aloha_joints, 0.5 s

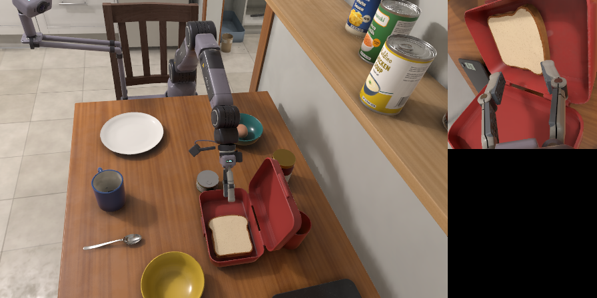R joints -3 36 76 -9 27 -77, 639 21 89, 66 -3 -75, -75 4 -66, 42. Camera 1109 -189 779, -65 25 -72, 24 96 11
[-0.054, 0.633, 1.331, -0.151, 0.466, -1.352, 0.46]

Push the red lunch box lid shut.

[-0.089, 0.541, 1.414, -0.134, 0.432, -1.378, 0.36]
